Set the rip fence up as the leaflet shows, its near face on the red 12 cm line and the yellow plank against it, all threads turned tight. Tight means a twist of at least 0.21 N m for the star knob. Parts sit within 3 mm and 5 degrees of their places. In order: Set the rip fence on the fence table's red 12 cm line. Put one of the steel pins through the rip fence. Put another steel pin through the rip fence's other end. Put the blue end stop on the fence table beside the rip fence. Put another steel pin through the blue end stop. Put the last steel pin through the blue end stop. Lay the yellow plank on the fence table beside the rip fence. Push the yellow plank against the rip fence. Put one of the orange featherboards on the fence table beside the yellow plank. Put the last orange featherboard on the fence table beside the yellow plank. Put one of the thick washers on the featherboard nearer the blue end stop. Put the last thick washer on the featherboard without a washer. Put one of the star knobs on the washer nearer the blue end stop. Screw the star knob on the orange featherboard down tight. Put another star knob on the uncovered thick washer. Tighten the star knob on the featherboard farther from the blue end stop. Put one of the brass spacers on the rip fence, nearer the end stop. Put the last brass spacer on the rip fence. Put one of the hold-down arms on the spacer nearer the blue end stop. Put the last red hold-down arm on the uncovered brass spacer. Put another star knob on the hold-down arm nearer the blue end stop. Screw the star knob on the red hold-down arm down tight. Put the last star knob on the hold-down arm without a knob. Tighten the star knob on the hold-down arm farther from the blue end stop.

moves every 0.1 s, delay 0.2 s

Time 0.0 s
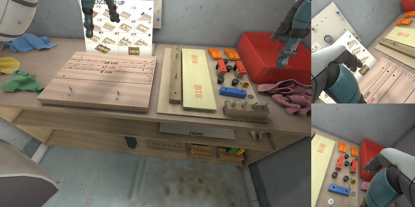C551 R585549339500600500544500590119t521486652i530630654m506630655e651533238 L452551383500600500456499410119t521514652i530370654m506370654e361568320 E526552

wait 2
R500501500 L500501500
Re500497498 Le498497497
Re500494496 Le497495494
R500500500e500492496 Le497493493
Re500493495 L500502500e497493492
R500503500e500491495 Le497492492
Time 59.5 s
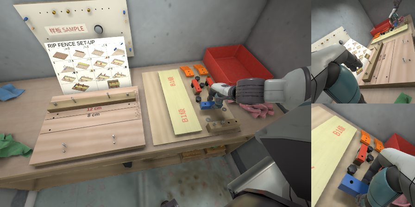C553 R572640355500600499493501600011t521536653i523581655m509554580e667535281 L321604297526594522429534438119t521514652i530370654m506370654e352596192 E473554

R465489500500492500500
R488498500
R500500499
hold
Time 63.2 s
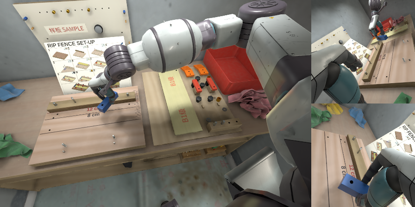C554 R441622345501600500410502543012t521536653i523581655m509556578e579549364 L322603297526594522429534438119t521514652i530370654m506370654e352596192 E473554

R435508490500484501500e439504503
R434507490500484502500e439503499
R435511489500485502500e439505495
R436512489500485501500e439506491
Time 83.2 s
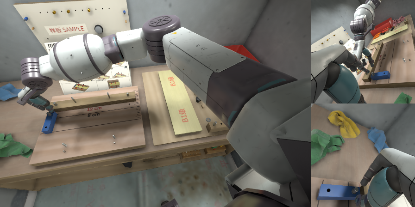C553 R371633342500600499403500525012t522535653i523580655m509554593e506557357 L322604297526594523429534438119t521514652i530370654m506370654e353596192 E473554

R566491513e564490517
R567492511e566491513
R567494509e567491509
R568496507499499499500e567492505
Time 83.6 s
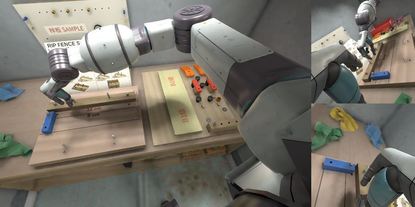C554 R396629347500600500403500524012t522535653i523580655m509554593e529553365 L322603297526594523429534438119t521514652i530370654m506370654e352596191 E473554

R568496505e568492500
R568497504500499499500e568492496
R568497503500499499500e568492492
R569499501499499499500e568493488
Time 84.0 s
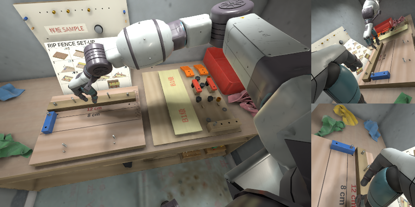C554 R425626350499600500403500523012t522535653i523580655m509554593e559550367 L322604297526594523429534438119t521514652i530370654m506370654e353596192 E473554

R568497500499499499500e568491483
R568498499e568492478
R569499498499499499500e568492473
R569500496e567493468
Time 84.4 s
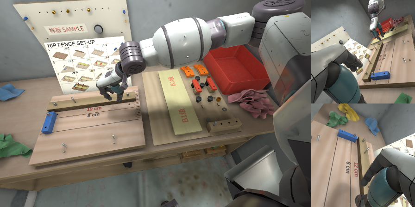C554 R451625350499600500402499522012t522535653i523580655m509554593e588547362 L322603297526594523429534438119t521514652i530370654m506370654e353596192 E473554

R568499496500499499500e567494462
R568500494e564493457
R568501493
R568501492499499499500
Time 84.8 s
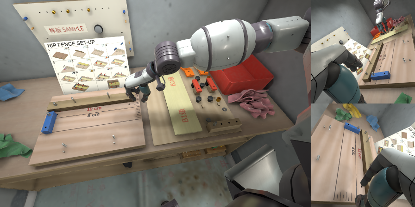C554 R483624349499600500402499521012t522535653i523580655m509554593e617544348 L322603297526594523429534438119t521514652i530370654m506370654e352596192 E473554

R568500491
R568501490
R568502488
R567502488499499499500
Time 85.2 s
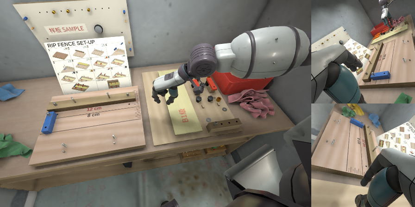C554 R512624345500600500402500520012t522535653i523580655m509554593e644542324 L322603297526594523429534438119t521514652i530370654m506370654e353596192 E473554

R567503487e536495426
R567504486500499499500e530497423
R567505484e524496422
R564506483e517494427
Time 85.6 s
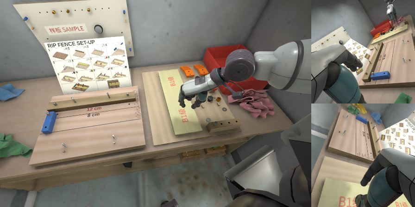C554 R541625340500600500402500519012t522535653i523580655m509554593e663540293 L322603297526594523429534438119t521514652i530370654m506370654e353596192 E473554

R559507483499499499500e511494435
R549510486e506496450
R535511490e503498466
R520509495
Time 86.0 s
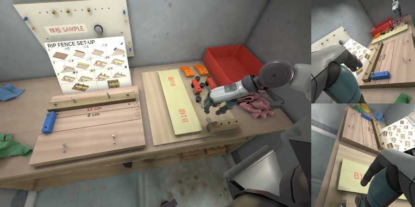C553 R566627332500600501402500518012t522535653i523580655m509554593e671538261 L322603297526594523429534438119t521514652i530370654m506370654e352596192 E473554

R509506498
hold
hold
hold
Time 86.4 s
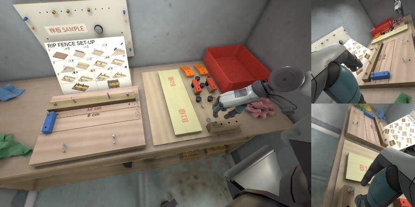C554 R574631330500600500402500518012t522535653i523580655m509554593e671538251 L322604297526594522429534438119t521514652i530370654m506370654e352596192 E473554

R496506497
R492513494
R492518494
R495520496500500501500
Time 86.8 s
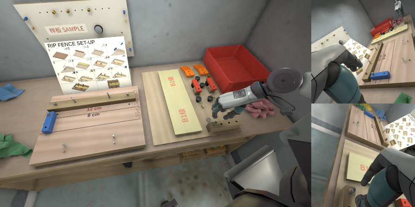C554 R573632329500600500402500518012t522535653i523580655m509554593e671537252 L322603297526594522429534438119t521514652i530370654m506370654e352596192 E473554

R498519498
R499515498e499503507
R500508499e499505503
Re500501500
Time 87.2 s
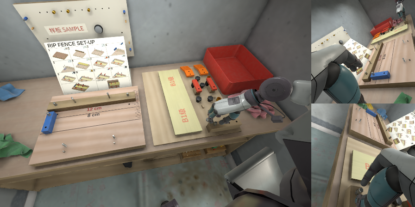C554 R571640328500600500402500518012t522535653i523580655m509554593e671537257 L322603297526594522429534438119t521514652i530370654m506370654e353596192 E473554

hold
Rt500501500i500497500
Rt500504500i501494500
Ri501494500
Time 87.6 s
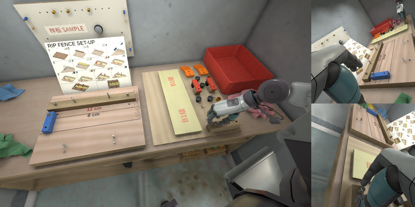C554 R571642328500600500402500518012t522535653i523580655m509554593e671538258 L322604297526594522429534438119t521514652i530370654m506370654e353596192 E473554

Rt500504500i501493500
Rt500504500i501494500
Ri501494500
Rt499504500i500495500
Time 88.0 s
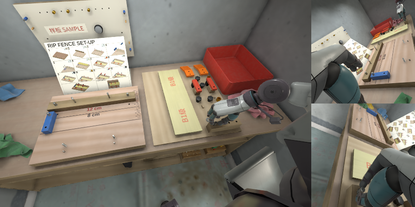C554 R571642328500600500402500518004t522540653i524572655m509554593e671538258 L322603297526594522429534438119t521514652i530370654m506370654e352596192 E473554

Rt500501500i500496499
Rt500504498i501493497m500500498
Rt501508497i502490496m500499496
hold
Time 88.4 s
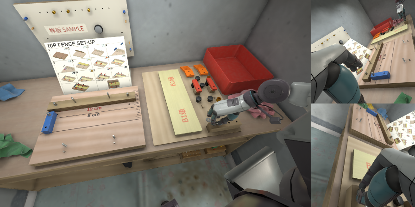C554 R571642328500600500402500518001t521541653i524570656m509554593e671538258 L322604297526594522429534438119t521514652i530370654m506370654e353596192 E473554

R500500500m500500496
Rm500500496
Rm500500496
Rm500500496
